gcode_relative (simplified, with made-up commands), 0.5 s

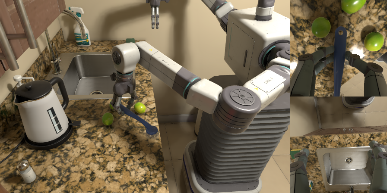R 489 -318 260, 0 0 -100, 0 100 0, 126, tips 0 -75 146, 12 74 147, -12 74 147. L 654 228 82, 6 2 -100, -80 -59 -6, 19, tips 0 20 145, 12 -16 146, -12 -16 146. Camera 611 871 628, -5 -80 -60, -100 6 1

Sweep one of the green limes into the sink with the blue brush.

T1 G91 G1 X-0.3 Y-0.4 Z0.0
T2 G91 G1 X-33.8 Y-114.6 Z-0.2 A0.6 B0.7 C-40.0 S4.1
